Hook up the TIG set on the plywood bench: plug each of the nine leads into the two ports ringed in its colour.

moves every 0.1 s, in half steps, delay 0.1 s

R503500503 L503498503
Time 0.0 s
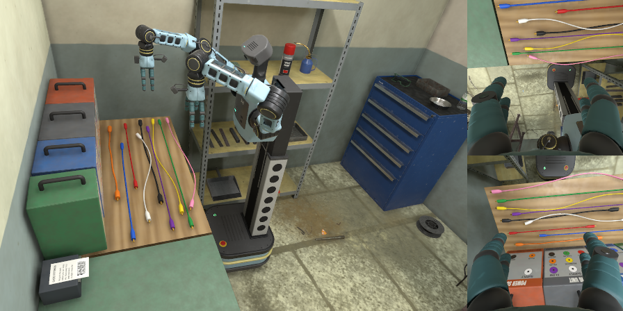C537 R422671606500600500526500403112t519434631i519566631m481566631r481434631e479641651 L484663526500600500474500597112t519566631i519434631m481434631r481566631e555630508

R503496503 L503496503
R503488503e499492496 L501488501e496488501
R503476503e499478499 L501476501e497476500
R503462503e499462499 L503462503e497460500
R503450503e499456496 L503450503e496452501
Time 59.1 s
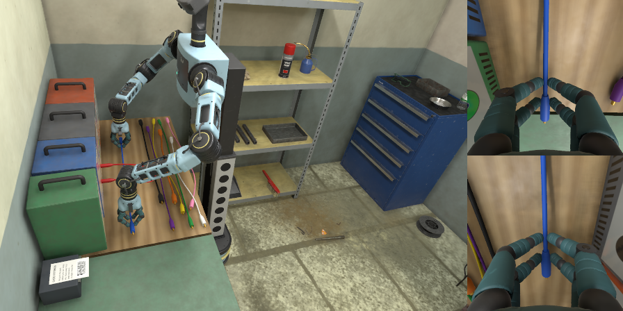C537 R390754592500600501405500470004t519490630i519510630m481514631r481488630e409684665 L433754467500600499594500534004t518511630i519490630m481487631r481513631e499662476

R504490496500492500500 L500490508500508500500
R509478489500482500500 L501478516500520500500
R519456474500464500500 L502462528500540500500
R528440460500448500500 L503452541500556500500
R537430446500432500500 L505450553500568500500t500486494i500521489m500524488r500475488
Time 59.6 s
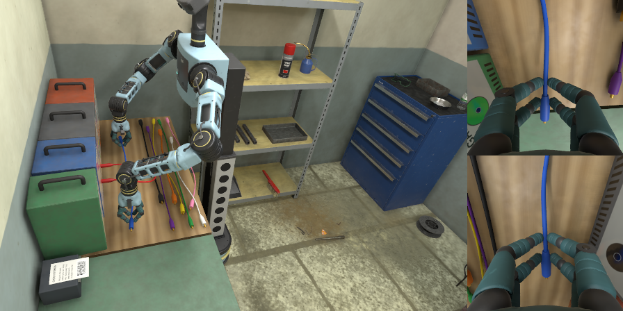C537 R392749589500600501410500457004t519490630i519510630m481514631r481488630e408683663 L433750470500600498598500518004t518511630i519490630m481487631r481513631e501660475

R543430438500424500500 L505456558500576500500t500483491i500525485m500529484r500471484
R548434434500420500500 L505466561500578500500t500480490i500529482m500532481r500467481
R552442433500418500500 L506476562500578500500t500478487i500533478m500536477r500464477
R553448431500418500500 L506482565500578500500t500475485i500536474m500539473r500461473
R555454430500420500500 L506486565500578500500t500473483i500538470m500541469r500458469
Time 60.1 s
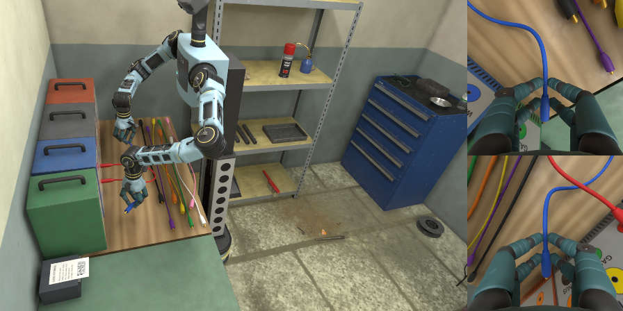C537 R402735574499600500450500413004t519490630i519510630m481514631r481488630e402680652 L434742483499600498592501461004t518510630i519490630m481487631r481513631e503655474

R552462427500420500500e486474417 L502490567500578500500
R547470424500422500500r500540470 L496494566500576500500
R535482426500430500500 L486496562500572500500
R522492433499440499500 L478502553500564500500
R500506435499450499500 L462518535500552500500e457532510
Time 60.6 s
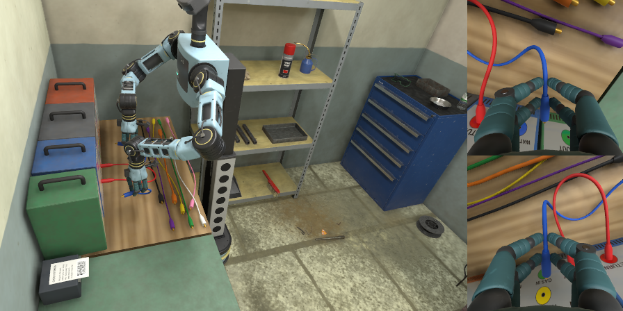C537 R411728557499600500508500400004t519490630i519510630m481514631r481489630e400675634 L432740497498600499554500416004t518510630i519490630m481487631r481513631e502657474

R480514440499458499500 L447532519500538500500
R468518454499472501500 L450532505
R467516473 L463526499500508500500
R479510489 L482514498
R492502500 Lt500475485i500536474m500539473r500461473
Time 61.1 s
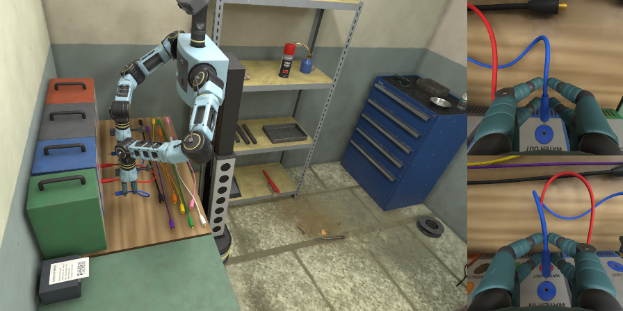C537 R407731546499600500532500405004t519490630i519510630m481514631r481489630e402671623 L423746499498600500534500406004t518510630i519490630m481487631r481513631e493664477

Lt500478487i500533478m500536477r500464476
Lt500483491i500526485m500528484r500471484
Lt500487494i500519490m500522489r500478489
hold
hold
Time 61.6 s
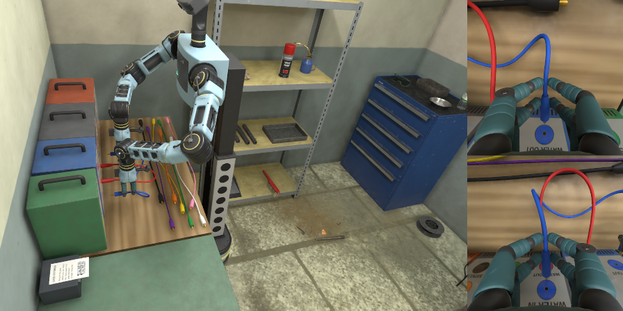C537 R406731546499600500531500405004t519490630i519510630m481514631r481489630e402671623 L423747499498600499535500406004t518511630i519490630m481487631r481513631e492665477

hold
R493500501 L492498500499500501500
R483500497 L482498495
R472500493 L472498491499502501500
R468500492 L468500489499502501500
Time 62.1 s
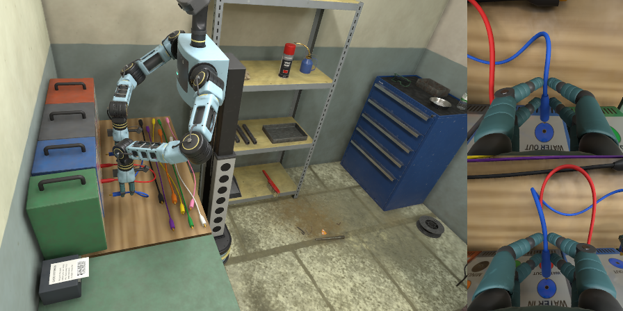C537 R404732545499600500531500405004t519490630i519510630m481514631r481489630e402671622 L420747498497600499535500406004t518511630i519490630m481487631r481513631e491665478

R471500492 L471498492
R478500494 L476498495
R483498497 L483498497
R487498498 L486498497
L486498497
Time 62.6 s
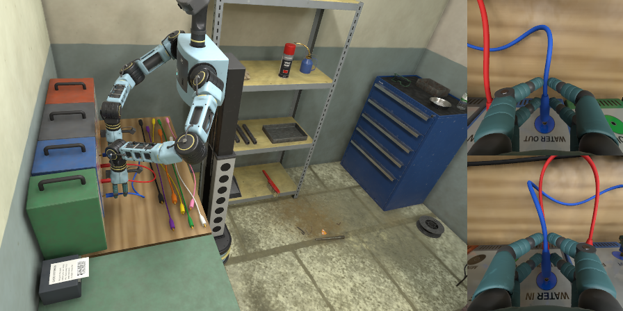C537 R398732543499600500531500405004t519490630i519510630m481514631r481489630e402670620 L415747496497600499534500406004t518511630i519490630m481487631r481513631e487667479

L483498497
L479498495t500486494i500521489m500525488r500475488
L475498493t500483491i500525485m500529484r500471484
L475498493t500480490i500529482m500532481r500467481
R496500501 L473496492t500478487i500532478m500536477r500464476
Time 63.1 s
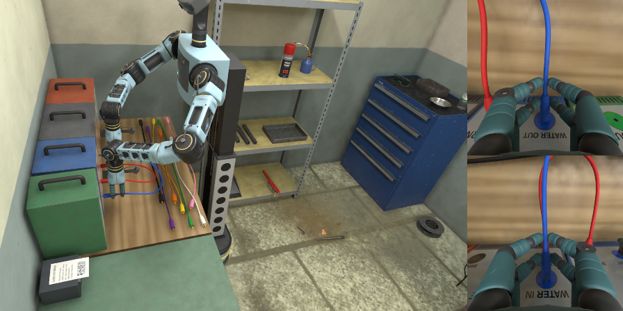C537 R398732543498600499531500405004t519490630i519510630m481514631r481489630e402669620 L412747495498600499534500406004t518511630i519490630m481487631r481513631e484668480

R492500500 Lt500475485i500536474m500539473r500461472
R486500497 Lt500473483i500538471m500542469r500458469
R482500495 L490498498
R475502493 L496498501
R469502493 L499498501
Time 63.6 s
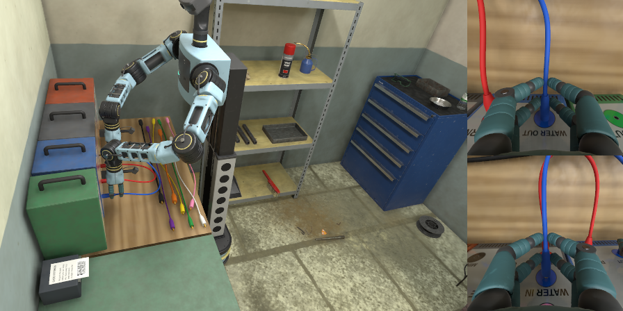C537 R397731543499600500531500405004t519490630i519510630m481514631r481488630e403669619 L411747495497600499534500406004t518510630i519490630m481487631r481513631e483669481

R469502493
L496498501
hold
R489500500 L496498501
R496500501 L499500501
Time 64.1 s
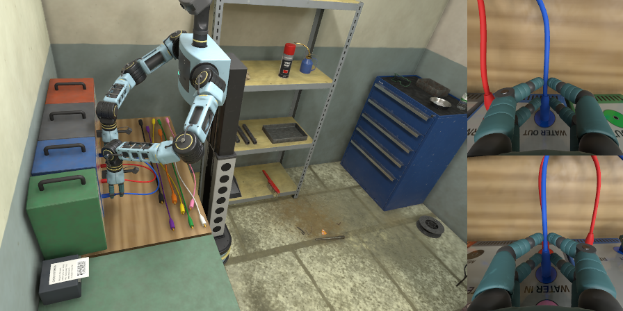C537 R395732542499600500532500405004t519490630i519510630m481514631r481488630e403668617 L411747495497600498534500406004t518510630i519490630m481487631r481513631e483668480

R501500504 L500500503
R504500504 L503500503
hold
L503498503
hold
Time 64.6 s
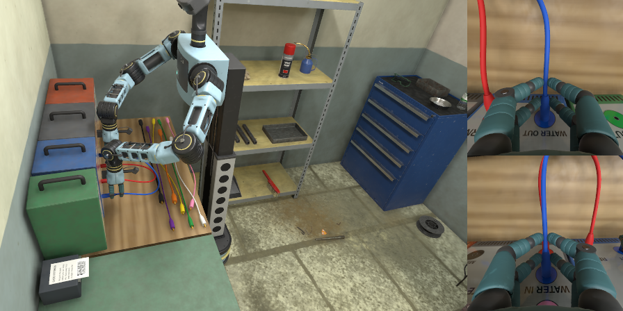C537 R395732542499600499531500405004t519490630i519510630m481514631r481488630e403669618 L411747495497600499534500406004t518510630i519490630m481487631r481513631e484668480

Lt500475485i500536474m500539473r500461472
L503498503t500480490i500529482m500532481r500467481
Lt500486494i500521489m500524488r500475488
Lt500487494i500519490m500522489r500478489
Lr500477489
L506498503
hold
Lt500486493i500521489m500524488r500475487
Lt500483492i500525486m500528485r500471484
Lt500480490i500529482m500532481r500467480
Lt500478487i500532478m500536477r500464476
R501500504 L503498503t500474484i500537472m500540471r500459470
R497500503 L499498501t500473483i500538470m500541469r500458468
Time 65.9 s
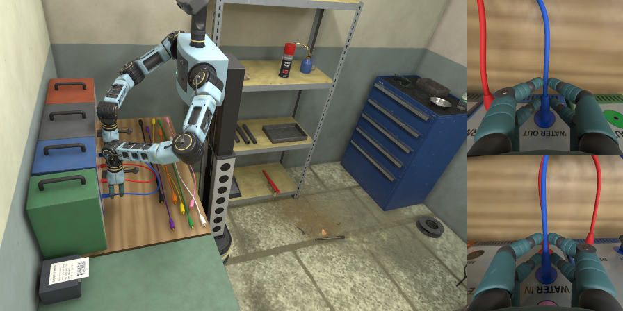C537 R395732542498600499531500405004t519490630i519510630m481514631r481489630e403669619 L411747495497600498534500406004t518510630i519490630m481487631r481513631e485668480

R496500501t500524485i500466476m500463475r500536475 Lt500476486i500535475m500538474r500462473
Rt500510494i500482490m500478489r500520489 L499498501t500489494i500519489m500522488r500478488
R499500501t500494500i500503499m500500499r500498499 Lt500506500i500496499m500499498r500501498
R500500503t500487501i500512501m500508501r500489501 L503498503t500512501i500487501m500491500r500510500
R501492504t500486502i500515502m500509501r500489501 L503496503t500513501i500485501m500490500r500511500
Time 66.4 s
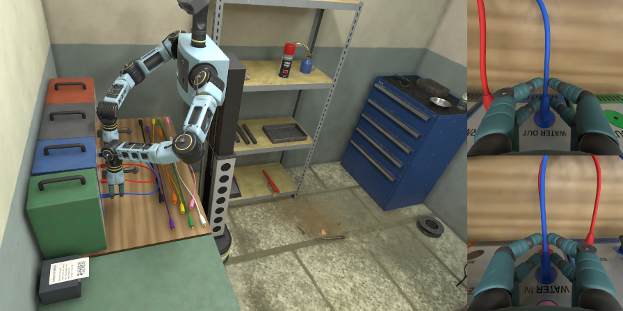C537 R395732542499600499531500405007t519488630i519511629m481515631r481486630e403669618 L411747495497600499534500406007t518513630i519489629m481485631r481515631e484668480

R504482504t500491501i500511502m500509501r500490501 L504488504m500491500
R508462512t500498500i500504500m500504500r500496500 L504476504t500503500i500495501m500496500r500504500
R509440524500504500500m500501500r500499500 L507460504i500499500m500499500r500501500
R512442554500514500500r500501500e470490550 L515450510500492500500t500499500i500501500r500499500
R514466591500528500500m500499500 L530446521500478500500i500501500m500501500
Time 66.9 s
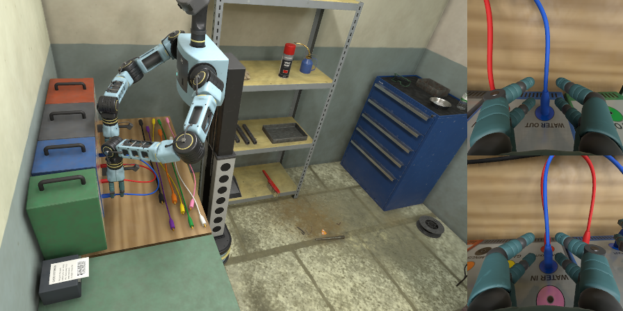C537 R396724544498600499530500405029t519477631i519522631m481524631r481477631e401668621 L412742495497600498534500406031t518523631i519477631m481477631r481524631e485667479

R516494619501538501500 L544456530500464500500
R516510635501544501500 L557474537500452500500
R516516638501548499500 L558490539500446500500
R512518639501552499500 L555498536499444499500
R509522636503556500500 L548500531499442499500
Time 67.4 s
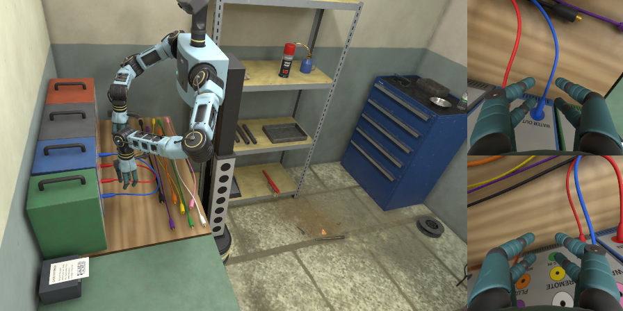C537 R399724571497600499500499400029t519477631i519522631m481523631r481477631e396671644 L422735502497600497562500421029t518523631i519477631m481477631r481523631e493662476

R506524636503560500500 L543502531500442500500
R504524636503562500500 L541502530500442500500
R505524637503564500500 L540502528500442500500
R505524637503564500500 L540502528500442500500
R505524637503562500500e547458621 L540504528500442500500
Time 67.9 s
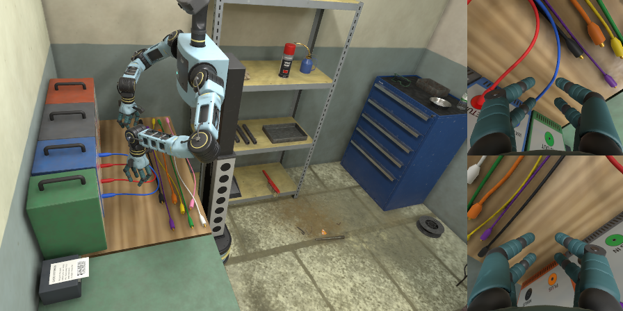C537 R400729601497600501454500411029t519477631i519522631m481523631r481477631e402673673 L432736508498600495590500456029t518523631i519477631m481477631r481523631e498662476

R504524636501560501500e548442614 L540504528500442500500
R504524633501558501500 L540504528500442500500
R505524632501556499500 L543506528499442499500
R505524632501552499500 L546508531499442499500e511500500
R507524628501546501500 L548508531500446500500
